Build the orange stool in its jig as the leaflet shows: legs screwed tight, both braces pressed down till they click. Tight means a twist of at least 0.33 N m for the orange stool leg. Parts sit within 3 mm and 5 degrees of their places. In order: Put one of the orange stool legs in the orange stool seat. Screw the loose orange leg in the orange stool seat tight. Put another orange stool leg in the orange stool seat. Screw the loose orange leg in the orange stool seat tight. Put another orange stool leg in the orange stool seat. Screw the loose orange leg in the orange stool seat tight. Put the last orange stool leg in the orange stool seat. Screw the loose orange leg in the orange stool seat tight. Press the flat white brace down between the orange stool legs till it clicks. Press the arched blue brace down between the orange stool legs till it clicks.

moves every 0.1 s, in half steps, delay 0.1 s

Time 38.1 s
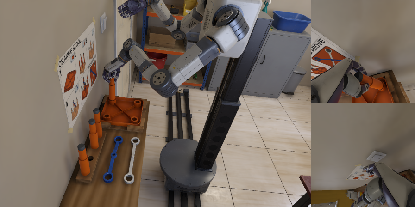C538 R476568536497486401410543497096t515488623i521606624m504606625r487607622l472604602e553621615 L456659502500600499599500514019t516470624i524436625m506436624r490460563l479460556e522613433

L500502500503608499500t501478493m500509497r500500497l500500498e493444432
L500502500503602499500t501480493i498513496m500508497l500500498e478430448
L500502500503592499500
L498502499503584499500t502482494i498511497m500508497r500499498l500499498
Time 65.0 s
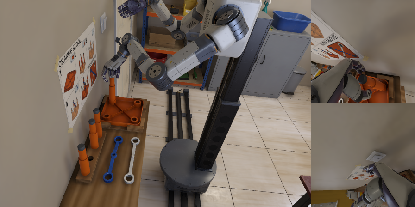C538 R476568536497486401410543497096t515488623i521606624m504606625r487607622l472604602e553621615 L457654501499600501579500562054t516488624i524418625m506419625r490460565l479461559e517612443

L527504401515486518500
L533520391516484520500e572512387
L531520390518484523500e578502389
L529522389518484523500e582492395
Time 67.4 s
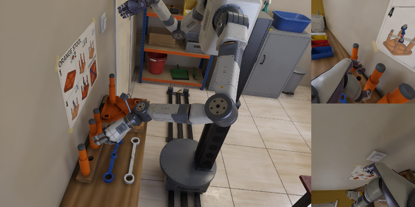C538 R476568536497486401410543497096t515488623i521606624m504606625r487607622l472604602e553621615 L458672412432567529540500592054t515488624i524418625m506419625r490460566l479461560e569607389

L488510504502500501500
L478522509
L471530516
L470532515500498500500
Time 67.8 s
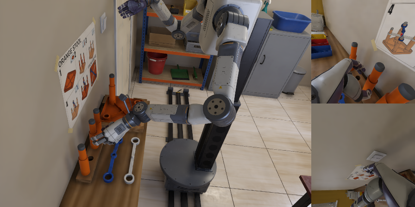C538 R476568536497486401410543497096t515488623i521606624m504606625r487607622l472604602e553621615 L456673412432567529540500592054t515488624i524418625m506419625r490460566l479461560e567609392

L472528514
L480520510
L490510505
hold
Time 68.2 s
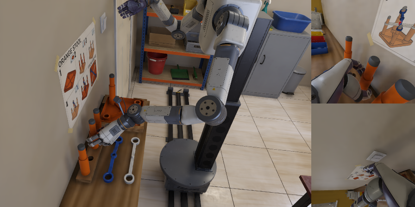C538 R476568536497486401410543497096t515488623i521606624m504606625r487607622l472604602e553621615 L450679415432567529539500592054t515488624i524418625m506419625r490460566l479461560e563615398

L500500500
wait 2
Lt500495500i500505500m500505500
hold
Lt500495500i500505500m500505500
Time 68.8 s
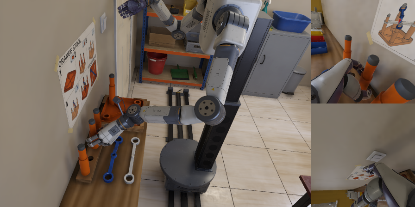C538 R476568536497486401410543497096t515488623i521606624m504606625r487607622l472604602e553621615 L449680415432567529539500592052t515487624i524419625m506420625r490460566l479461560e563616398

Lt499496500i500505500m500505500
Lt499496500i500505500m500505500
Li500505500m500505500
Lt500496500i500505500m500505500
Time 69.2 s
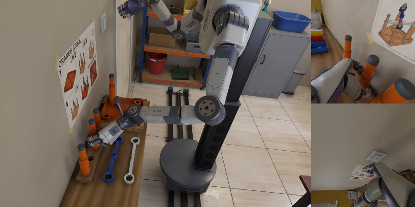C538 R476568536497486401410543497096t515488623i521606624m504606625r487607622l472604602e553621615 L449680415432567529539500592039t515481624i524426625m506427625r490460566l479461560e563616398

Li500505500m500505500
Lt500496500i500505500m500505500
Lt500501500i500505500m500500499
Lt500496500i500501500m500502499
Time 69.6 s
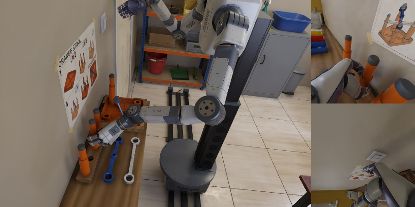C538 R476568536497486401410543497096t515488623i521606624m504606625r487607622l472604602e553621615 L449680415432567529539500592033t515479624i524431625m506431626r490460566l479461560e563616398

Lt501487498i499504499m500506498r500499498l500500498
Lt502479495i498508497m500510497r500500497
Lt502478494i498510497m500511496r500500497l501500497
Lt502478494i499511497m499512496r500500497
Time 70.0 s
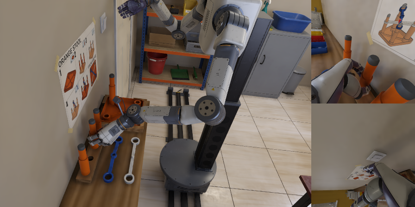C538 R476568536497486401410543497096t515488623i521606624m504606625r487607622l472604602e553621615 L449680415432567529539500592030t515478624i524433625m506432625r490460564l479461558e563616398

Lr500500497l501499498
Lr500500497l500500498
Lr500500497l500500498
hold
L498498499r500499497l500499498
L500482500
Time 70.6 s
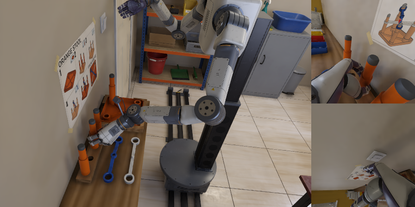C538 R476568536497486401410543497096t515488623i521606624m504606625r487607622l472604602e553621615 L449680415432567529539500592029t515477624i524433625m506433625r490460559l479460554e563616398

L502460501
L508440503t501478494r499499499l500499498e507468468
L518434510e510462465
L542450531e522472472
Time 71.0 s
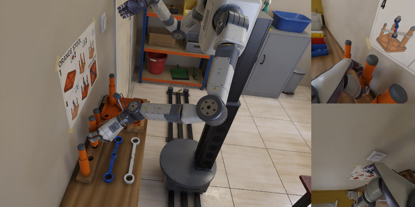C538 R476568536497486401410543497096t515488623i521606624m504606625r487607622l472604602e553621615 L450675416431567529539500592029t515477624i524433625m506433625r490459557l479459553e563612395

L562474553r500499499e533490484
L563490574e529512501
L550494589e517528518
L535498596e505538534
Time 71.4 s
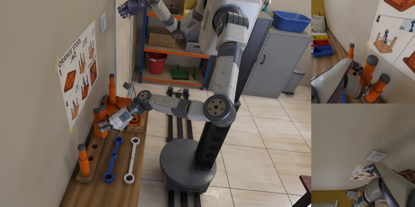C538 R476568536497486401410543497096t515488623i521606624m504606625r487607622l472604602e553621615 L461665425432567529539500592029t515477624i524433625m506433625r490458556l478459551e569609391

L522498596e497544541
L505498586500502500500e487542544
L490496573e479538544
L480496552
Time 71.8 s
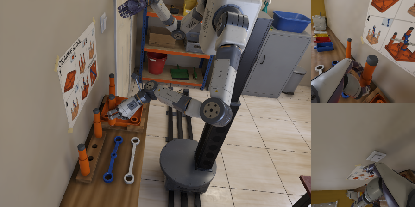C538 R476568536497486401410543497096t515488623i521606624m504606625r487607622l472604602e553621615 L466665442432567529539500592029t515477624i524433625m506433625r490458556l478459551e568618399

L480500533
L486500516
L494500506502500501500
hold
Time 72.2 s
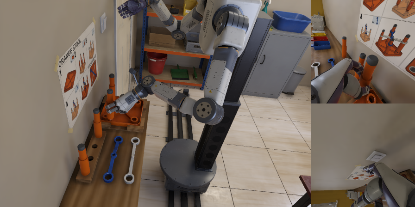C538 R476568536497486401410543497096t515488623i521606624m504606625r487607622l472604602e553621615 L462665452432567529539500592029t515477624i524433625m506433625r490458556l478459551e564622405

hold
hold
hold
L493502508
L487504519498500499500
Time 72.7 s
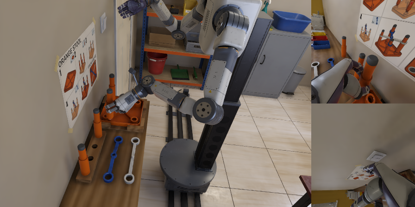C538 R476568536497486401410543497096t515488623i521606624m504606625r487607622l472604602e553621615 L462665453432567530539499592029t515477624i524433625m506433625r490458556l478459551e564623405

L481506530499500497500
L479508537499500496500
L473506542
L476508538499500497500e469512534
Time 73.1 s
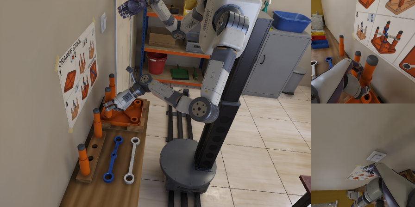C538 R476568536497486401410543497096t515488623i521606624m504606625r487607622l472604602e553621615 L459666458433568529539499592029t515477624i524433625m506433625r490458556l478459551e561626411

L482514528499500497500
L490520516
L496520505
L500518500
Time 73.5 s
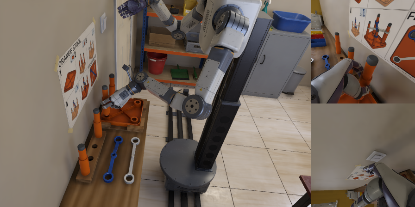C538 R476568536497486401410543497096t515488623i521606624m504606625r487607622l472604602e553621615 L455669464434569529539499592029t515477624i524433625m506433625r490458556l478459551e556628417

L502516501
L502514501500504500500
L499508497500516500500
L499506497501530498500
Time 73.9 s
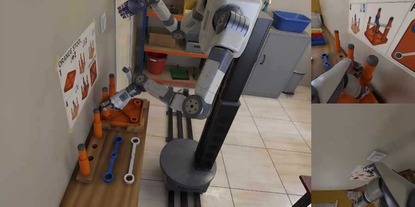C538 R476568536497486401410543497096t515488623i521606624m504606625r487607622l472604602e553621615 L455672464434569530540499592029t515477624i524433625m506433625r490458556l478459551e557628418

L497506497501540498500
L497506497501542498500e496460444
L497506497500540500500
L497506497500536500500
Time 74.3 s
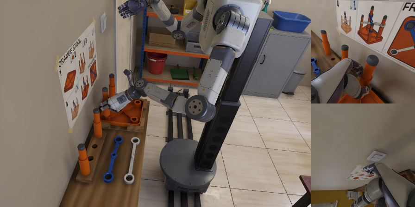C538 R476568536497486401410543497096t515488623i521606624m504606625r487607622l472604602e553621615 L454672464443569545561499579029t515477624i524433625m506433625r490458556l478459551e557622408

L498506499501526498500
L498506499
L500506500501504498500
hold
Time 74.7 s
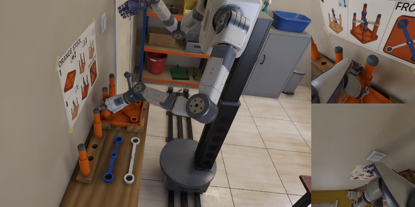C538 R476568536497486401410543497096t515488623i521606624m504606625r487607622l472604602e553621615 L454672464452569554574499567029t515477624i524433625m506433625r490458556l478459551e556617402

hold
Lt500489498i499505499m500506498
L500504500t500501500i500501500m500501500
L500504500498498499500t500502500i500498500m500498500
L499502502t500504500i500496500m500496500
L499498502496498494500t500506500i500491500m500491500r500501502l500501501
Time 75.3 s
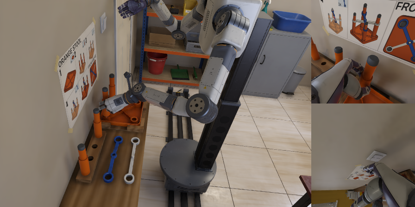C538 R476568536497486401410543497096t515488623i521606624m504606625r487607622l472604602e553621615 L454672464452569554574499567032t515480624i524432625m506432625r490458556l478459551e556617402

L499490502491498490500t500505500r500503503l501503503
L497482501486498485500t500501500r500501506l500502505
L499480504481498481500m500499500r500501504
L497478503478498478500r500500503l500500502
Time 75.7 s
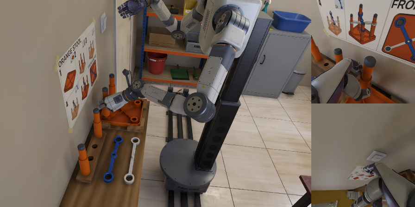C538 R476568536497486401410543497096t515488623i521606624m504606625r487607622l472604602e553621615 L454670464455575549573499568046t515484624i524424625m506423625r490460559l479461554e553616402

L496476505474498476500r500500502l501500502e450482510
L496474505473498474500r500500502
L496474507473498474500r500500502l501500502
L496474507475498475500r500500502l500500502
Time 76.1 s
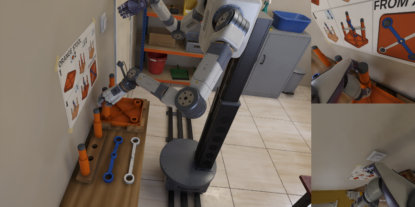C538 R476568536497486401410543497096t515488623i521606624m504606625r487607622l472604602e553621615 L454666464468589534571499570044t515483624i524424625m506423625r490460563l479461557e544613404

L496474505473498474500r500500502
L496476505473498474500r500500502
L496476505473496474500l500500501
L496476505475496475500
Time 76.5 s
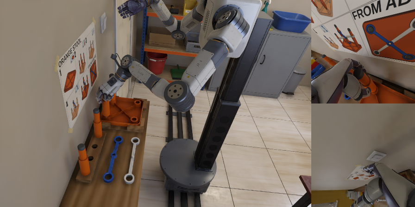C538 R476568536497486401410543497096t515488623i521606624m504606625r487607622l472604602e553621615 L454662464483597518570499571044t515483624i524424625m506423625r490460565l479461559e534611411

L496478505476492477500
L497488503486468485500
L499494502494446494500e469506559
L502500501498456499500
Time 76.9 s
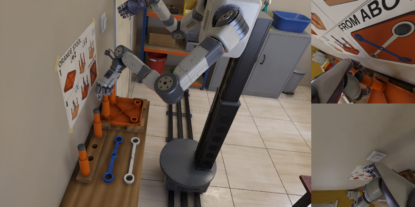C538 R476568536497486401410543497096t515488623i521606624m504606625r487607622l472604602e553621615 L454657465499600501566500575044t515483624i524424625m506423625r490460566l478461560e525610421

hold
hold
L500500500500500500500
hold
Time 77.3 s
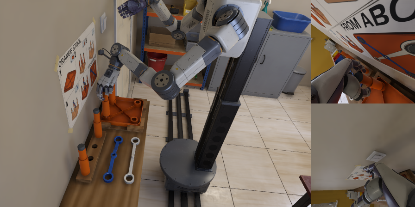C538 R476568536497486401410543497096t515488623i521606624m504606625r487607622l472604602e553621615 L454657465500600500546500589044t515483624i524424625m506423625r490460566l478461560e522611426

Lt500488500i499512500m500512500
L498500499
Lt500488500i500512500m500512500
L501500498500502500500t500496499i500503499m500502499
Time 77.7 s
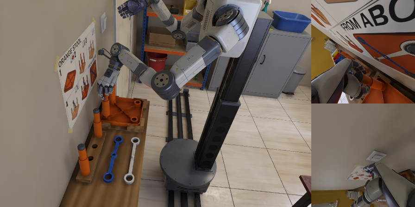C538 R476568536497486401410543497096t515488623i521606624m504606625r487607622l472604602e553621615 L454657465500600500546500589027t515475625i524432626m506432625r490460566l478461560e522611426

Lt501486496i499507498m500505497r500500498l501499498
L500500500500502500500t502476491i498511496m500510495r500500497
Lt502476491i498512496m500511496l501500497
L500500500500502500500t502476491i498513496m500512496r500500497l501500497
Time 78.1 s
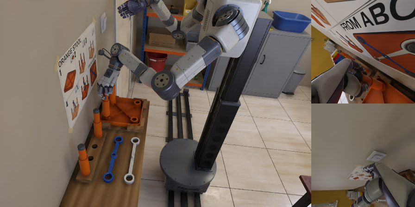C538 R476568536497486401410543497096t515488623i521606624m504606625r487607622l472604602e553621615 L454657465500600500547500588020t516471624i524436625m506435624r490460565l479461559e522611426

Lr500500497
L500498500500502500500t501478492m500511496r500500497l500500498
L500500500500526500500t501480493i498511496m500510496r500500497l500500498
L498500499500570500500t501481494i499511497m499509497l500500498
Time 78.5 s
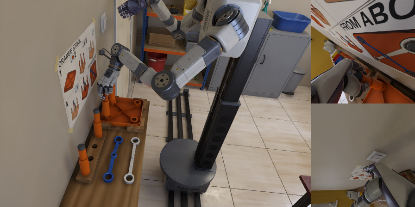C538 R476568536497486401410543497096t515488623i521606624m504606625r487607622l472604602e553621615 L454657465500600500548500588019t516470624i524436625m506436625r490460561l479460555e523610426

L501500498501604498500t501482494i499510497r500499497l500499498e534464406
L501502498503614499500t501483495i499509498m500508497l500499498
L498502499503616499500t501484495
L500502500502618501500t500484495i498508497m500506497r499499499l500499499e533444421
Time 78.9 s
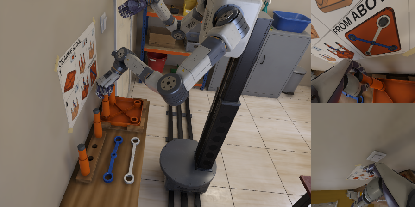C538 R476568536497486401410543497096t515488623i521606624m504606625r487607622l472604602e553621615 L454657465501600499590500543019t516470624i524436625m506436625r490460558l479460552e528605410

L499502502502610501500t500485496i499507498m500506498l500499499
L500502500503596499500r500499499e504440457
L500502500503586499500t500484495i499508498r500499499
L498502499502560501500
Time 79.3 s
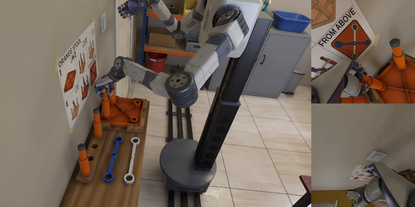C538 R476568536497486401410543497096t515488623i521606624m504606625r487607622l472604602e553621615 L454657465501600499595499468019t516471624i524436625m506436625r490459557l478459551e532593397

Lt500485496r500498499
hold
hold
L498502499500498500500t500487496i499506498m500505498
